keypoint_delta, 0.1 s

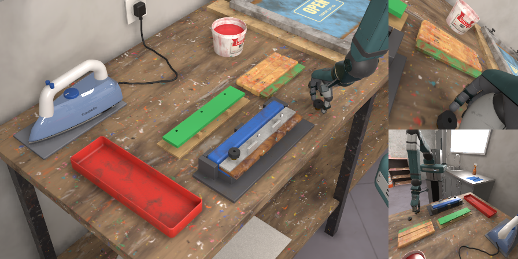R 337 934 1130, 0 100 0, -32 0 95, 26, tips 15 18 124, 15 75 126, 6 44 74. Base. Camera 955, -1 67 74, 100 1 0

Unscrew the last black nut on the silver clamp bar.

R500488500498500504501500496t500500500i500500500m500500500 B500500500
